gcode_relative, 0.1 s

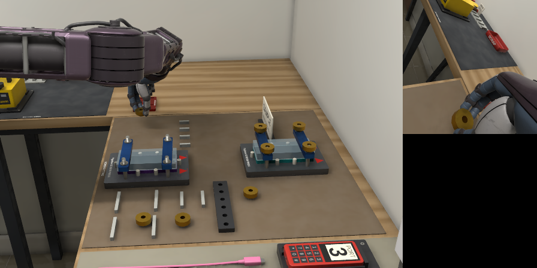R 479 16 57, 0 0 -100, -20 98 0, 20, tips 12 22 104, 20 55 105, 5 54 105, -8 34 50, -18 33 45. Base. Camera 191 -968 537, 36 80 -48, 91 -42 -2

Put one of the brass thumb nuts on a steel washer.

G91 G1 X-10.2 Y-18.5 Z7.0 A0.0 B-0.1 C0.9 S5.5
M100 (little) -0.3 0.6 -1.7
